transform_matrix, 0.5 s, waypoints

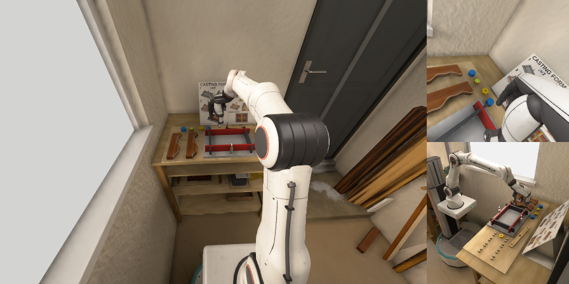R 744 110 148, 1 1 -100, 89 45 1, 42, tips 22 21 177, 22 106 178, 9 62 106, -14 57 94, -30 55 85. Camera 26 153 601, 76 -3 -65, -4 -100 0
matrix: -0.455 0.890 0.006 0.744 0.890 0.455 0.007 0.110 0.004 0.008 -1.000 0.148; gripper: 0.042; thumb: 0.022 0.021 0.177; index: 0.022 0.106 0.178; middle: 0.009 0.062 0.106; ring: -0.014 0.057 0.094; little: -0.030 0.055 0.085

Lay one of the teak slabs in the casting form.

matrix: -0.750 0.661 -0.002 0.730 0.661 0.750 0.011 0.200 0.009 0.007 -1.000 0.147; gripper: 0.029; thumb: 0.021 0.033 0.176; index: 0.021 0.099 0.177; middle: 0.009 0.062 0.104; ring: -0.014 0.057 0.092; little: -0.030 0.056 0.083
